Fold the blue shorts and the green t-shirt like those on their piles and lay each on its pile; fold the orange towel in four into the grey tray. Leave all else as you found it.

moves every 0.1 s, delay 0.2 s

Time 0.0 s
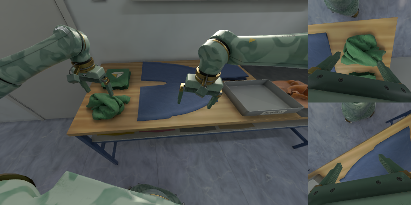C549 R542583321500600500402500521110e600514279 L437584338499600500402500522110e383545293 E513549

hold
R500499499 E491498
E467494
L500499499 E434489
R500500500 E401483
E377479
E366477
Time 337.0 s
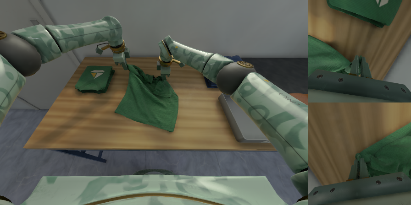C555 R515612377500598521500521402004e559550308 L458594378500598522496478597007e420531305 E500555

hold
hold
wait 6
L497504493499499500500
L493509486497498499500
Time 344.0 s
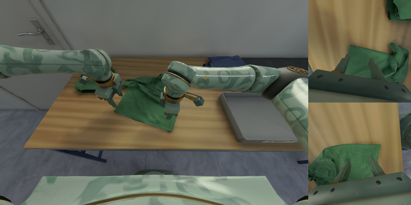C555 R517603307501600509488509401053e589550302 L456603324502600506528494596056e392529291 E500555

R500517488 L500517495
R500520498 L500519499
R500519500 L501519500
R500519500 L501519500
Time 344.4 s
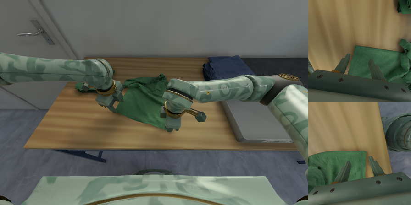C555 R518608297501600506487506401053e589555301 L457608319502600505534494594056e391532290 E500555

R500518500 L500518500
R500511500 L500511500
L500504500
hold
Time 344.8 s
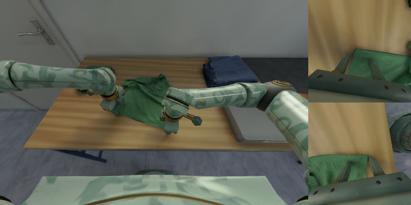C555 R518616297501600505487505401053e590560299 L457616319502600505534495594056e392537291 E500555

hold
R500500500
hold
R500500500
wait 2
R500500501500500500495 L500500501501500500492
R500500502501500500488 L501500502501500500486
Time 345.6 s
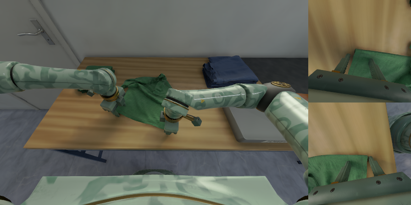C555 R518616298501600505487505401053e590561299 L457616319502600505534495594056e392538291 E500555

R500500503 L501500503
R500500503501500500490 L501500503501500499479
R500500503501500500490 L501501503502500499500
R500500502501500500495 L501501503502500499480
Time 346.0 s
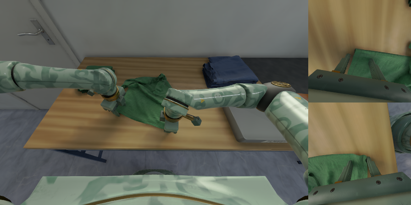C555 R518616298501600506487506401032e590561299 L457616320502600505534495594056e393538292 E500555

R500500502 L501500503
R501500503501500499492 L502500503501500499490
R501500503 L502500503501500499490
R500500502501500500494 L501500502501500500493
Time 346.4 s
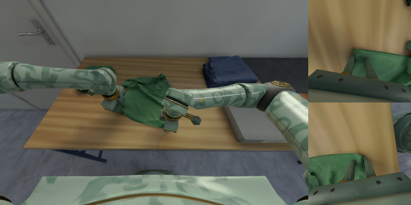C555 R518616300501600508487508401019e590561299 L457616321502600507534493594019e392538292 E500555

R500500502501500500500 L501500502502500500500
R500500502501500500495 L501500502502500500496
R500500502501500500500 L501500502
R500501502501500500500 L500501502e501497501
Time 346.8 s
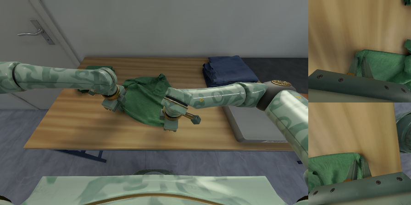C555 R518616301501600509487509401007e589560300 L458616322503600509534490594008e393538292 E500555

L500501502500500499500
hold
hold
hold
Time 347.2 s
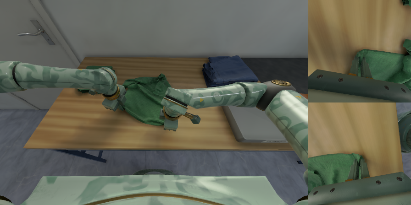C555 R518617302501599510487510401007e589560300 L458617323504599510534490594008e393538292 E500555

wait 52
R502492503 L500492500500498500500
R503484506500499500500 L501484500500497500500
R503479507500498500495 L502479500500496500500
R503479506 L501479500500496500500
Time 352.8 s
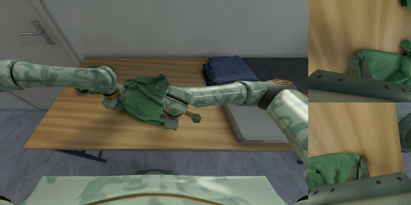C555 R518614302502599510487510401007e590559300 L458614323504599510532490594008e393537292 E500555

R503480506500498500500 L501479500500497501500
R503478508501498500500 L501478501500497500500
R505472514502498500500 L502472505502495500500
R505466519503498500500 L503466509503494500500
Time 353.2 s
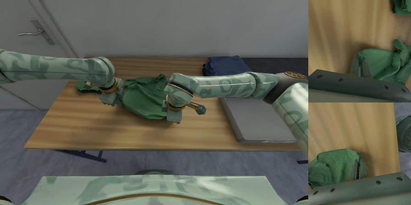C555 R519606305501599510490510401004e591553301 L459605323503599510527490596008e393532292 E500555

R505463522504497499500 L504463510504494500500
R505463523505497499500 L503463511504494500495
R505463523505497500500 L503463511504494499500
R505462523504497500500 L503462511504494499500
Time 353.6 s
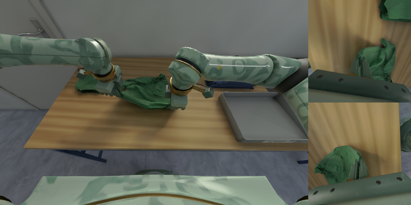C555 R521591314501599515493515401004e593544302 L460591327502599515519485597007e393524291 E500555

R505463522504498499500 L504463510504494500500
R505462523505498499500 L503462511504494500500
R505463522505497500500 L503463511504494500500
R505462522505497500500 L503462511505494500500
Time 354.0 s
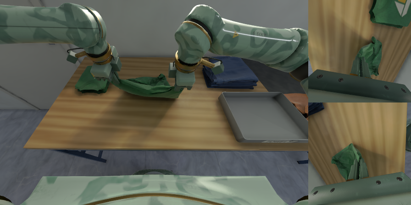C555 R523577323501598520497520402004e594533302 L461577332501598521511479597004e395515290 E500555

R503461521508498500500 L503461513507496500500
R502459520510499500500 L501459515510499499500
R501459519511500500500 L500459516511500499500
R500458520512500500500 L501459516512499500500
